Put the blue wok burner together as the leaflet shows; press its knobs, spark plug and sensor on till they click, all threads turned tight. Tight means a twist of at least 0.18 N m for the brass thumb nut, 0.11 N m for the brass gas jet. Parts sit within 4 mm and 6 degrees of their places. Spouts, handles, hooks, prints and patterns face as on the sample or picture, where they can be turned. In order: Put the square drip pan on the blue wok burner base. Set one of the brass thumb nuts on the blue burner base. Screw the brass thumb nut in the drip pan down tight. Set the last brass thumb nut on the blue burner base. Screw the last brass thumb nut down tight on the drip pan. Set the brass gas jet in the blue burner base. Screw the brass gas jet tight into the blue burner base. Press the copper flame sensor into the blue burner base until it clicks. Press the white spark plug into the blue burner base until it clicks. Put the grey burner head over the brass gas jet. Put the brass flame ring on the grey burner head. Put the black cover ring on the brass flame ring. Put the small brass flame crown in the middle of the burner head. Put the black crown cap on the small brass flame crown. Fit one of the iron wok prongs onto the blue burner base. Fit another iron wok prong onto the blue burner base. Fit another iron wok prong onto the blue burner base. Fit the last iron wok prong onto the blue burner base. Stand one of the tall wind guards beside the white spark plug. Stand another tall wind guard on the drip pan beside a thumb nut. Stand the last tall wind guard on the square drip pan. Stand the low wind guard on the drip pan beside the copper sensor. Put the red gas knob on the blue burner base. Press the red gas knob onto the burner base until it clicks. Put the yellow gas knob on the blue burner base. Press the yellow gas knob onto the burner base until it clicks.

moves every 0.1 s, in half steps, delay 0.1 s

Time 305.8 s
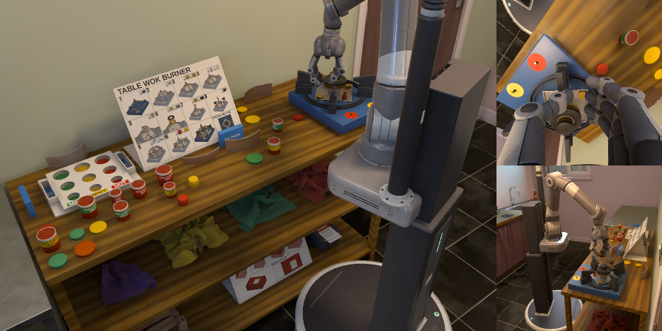C537 R565706656493600504404492526019t500478675i530520678m500520678r470521678e600592571

R403518535506522506500t500500501i500499500r500499500e483522549
R405520538508522507500t500503500i500498500m500498500r500499500
R408520541508522509500t500499501i500500501m500500501r500500501
R409520545508524509500t500503499i500498500m500497500r500499500
R411522550508524509500t500499500i500501500m500501500r500500501
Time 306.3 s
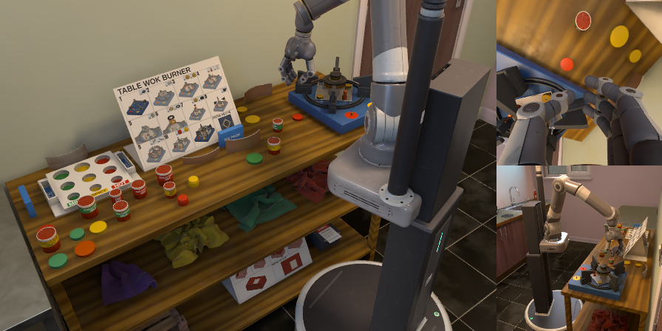C537 R542711665490599510411486543014t500480675i530518678m500518678r470519677e594599584

R416524556507524511500
R421524561507526511500t500498501
R427524568509528511500
R432524573509528513500
R437526577509528513500
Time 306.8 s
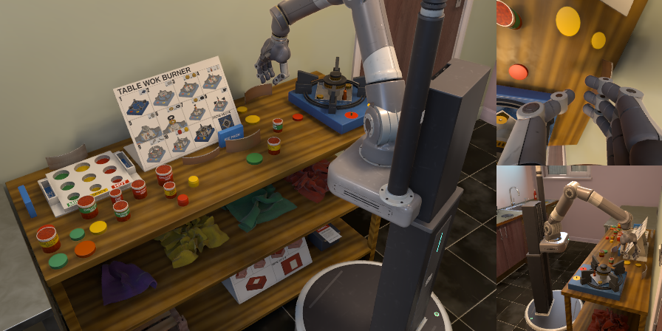C537 R517718683485597520427476564016t500480676i530518678m500519678r470519679e582609598

R446528575507526512500
R452530569507522512500
R468530551505516510500
R485528529505510506500
R496516511
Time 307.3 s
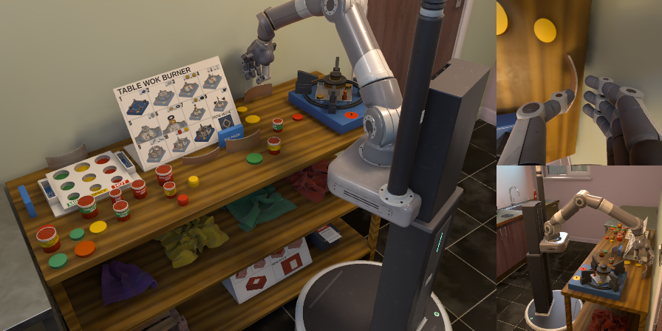C537 R503725701480594527445466577016t500479676i530519678m500519678r470519679e571623609

R501506502
hold
hold
R502510501499502502500
R502522501
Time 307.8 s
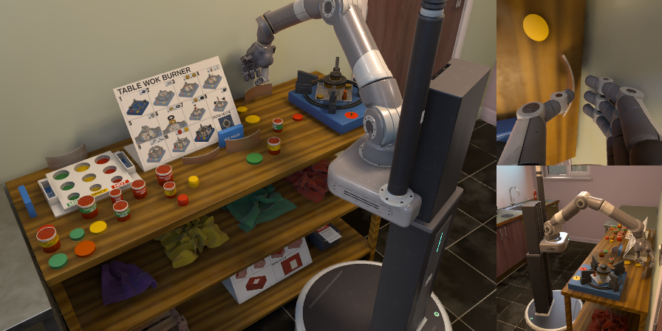C537 R502728703480594529447465577016t500479676i530519678m500519678r470519679e570624610

R502532501500502500500
R502536501
R500530500
R500520500
R500510500
